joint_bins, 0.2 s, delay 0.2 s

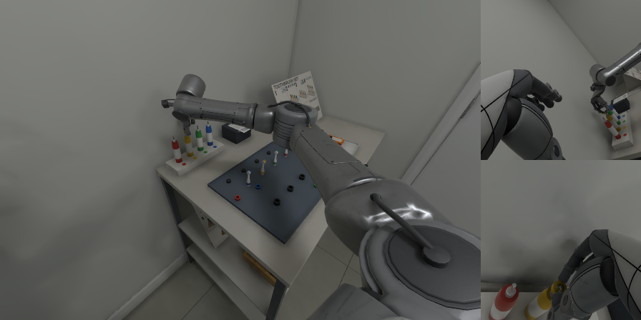R joints 76 46 -66 74 56 -67 62, 855 -235 152, 2 9 -100, 98 -21 0, 6, tips 17 35 122, 18 67 124, 7 47 74, -11 44 65. L joints 42 31 24 133 80 -93 4, 561 226 369, 42 -51 -75, -44 61 -66, 104, tips 9 10 133, 25 -112 135, 6 -113 135, -11 -113 131. Torso joints 678. Base. Head -32 37. Camera 130 -46 550, 67 -42 -61, -53 -85 0

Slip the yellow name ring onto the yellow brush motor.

126 128 128 128 127 129 129 6 128 128 128 128 128 128 128 128 128 128 128 128 128 128 128 128 128 128 128 255 128 128 128 128 128 128 128 128 128 128 128 128 128 128 128 128 128 128
